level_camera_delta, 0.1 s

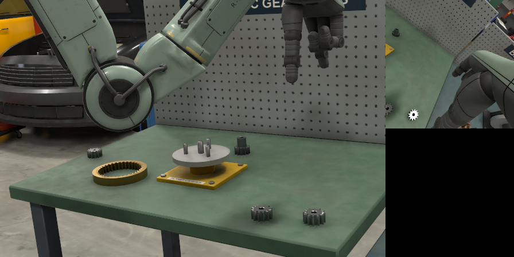R 189 163 991, 0 100 0, 57 0 82, 83, tips 19 -13 147, 20 125 148, 8 52 90, -13 49 80. Base. Camera 456, -2 25 97, 100 8 0

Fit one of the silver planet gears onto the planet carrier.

R501548501500511500493t500504501i499489502m500500500r500500500 B500500500
